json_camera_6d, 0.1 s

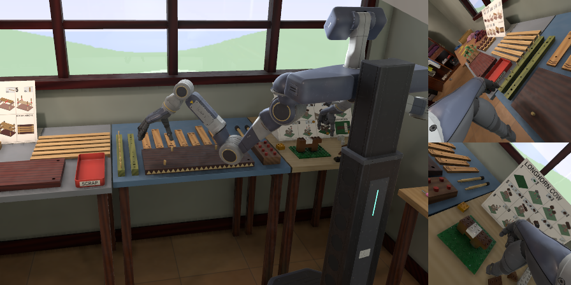R 517 -59 1926, -3 92 40, -45 -37 82, 49, tips 15 3 126, 15 90 127, 6 44 73, -10 40 65, -21 39 58. L -229 -22 1656, -3 92 39, 99 8 -11, 96, tips 15 12 123, 21 -106 124, 4 -106 125, -13 -107 122, -28 -104 102. Base. Camera 804, 3 -92 -39
{"right": {"position": [0.517, -0.059, 1.926], "rotation": [-0.895, 0.152, -0.419, -0.445, -0.366, 0.817], "gripper": 0.049, "thumb": [0.015, 0.003, 0.126], "index": [0.015, 0.090, 0.127], "middle": [0.006, 0.044, 0.073], "ring": [-0.010, 0.040, 0.065], "little": [-0.021, 0.039, 0.058]}, "left": {"position": [-0.229, -0.022, 1.656], "rotation": [0.132, -0.388, 0.912, 0.991, 0.075, -0.111], "gripper": 0.096, "thumb": [0.015, 0.012, 0.123], "index": [0.021, -0.106, 0.124], "middle": [0.004, -0.106, 0.125], "ring": [-0.013, -0.107, 0.122], "little": [-0.028, -0.104, 0.102]}, "base": [0.000, 0.000, 0.000]}

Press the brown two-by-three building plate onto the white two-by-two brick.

{"right": {"position": [0.531, -0.052, 1.928], "rotation": [-0.857, 0.173, -0.485, -0.514, -0.349, 0.784], "gripper": 0.047, "thumb": [0.015, 0.007, 0.126], "index": [0.015, 0.086, 0.127], "middle": [0.006, 0.043, 0.073], "ring": [-0.011, 0.040, 0.065], "little": [-0.020, 0.039, 0.058]}, "left": {"position": [-0.229, -0.022, 1.656], "rotation": [0.132, -0.388, 0.912, 0.991, 0.075, -0.111], "gripper": 0.096, "thumb": [0.015, 0.012, 0.123], "index": [0.021, -0.106, 0.124], "middle": [0.004, -0.106, 0.125], "ring": [-0.013, -0.107, 0.122], "little": [-0.028, -0.104, 0.102]}, "base": [0.000, 0.000, 0.000]}
